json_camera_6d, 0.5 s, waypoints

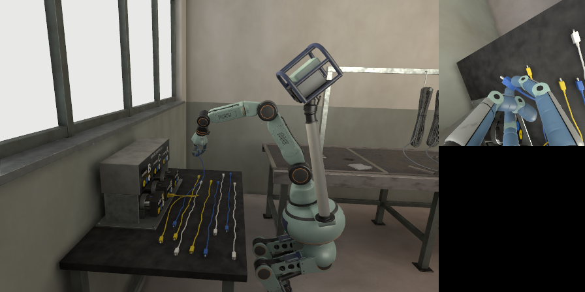R -137 46 1643, -21 79 58, 49 60 -64, 19, tips 0 29 103, 12 1 148, -12 2 148. Base. Camera 599, 3 -97 -24
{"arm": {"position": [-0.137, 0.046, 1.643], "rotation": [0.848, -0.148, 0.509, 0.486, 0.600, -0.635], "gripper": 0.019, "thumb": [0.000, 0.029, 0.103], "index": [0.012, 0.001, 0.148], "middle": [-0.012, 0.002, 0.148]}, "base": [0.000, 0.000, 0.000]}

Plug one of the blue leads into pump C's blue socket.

{"arm": {"position": [-0.138, 0.073, 1.562], "rotation": [0.605, -0.248, 0.756, 0.730, 0.553, -0.402], "gripper": 0.004, "thumb": [0.000, 0.029, 0.103], "index": [-0.006, 0.000, 0.140], "middle": [0.006, 0.000, 0.140]}, "base": [0.000, 0.000, 0.000]}
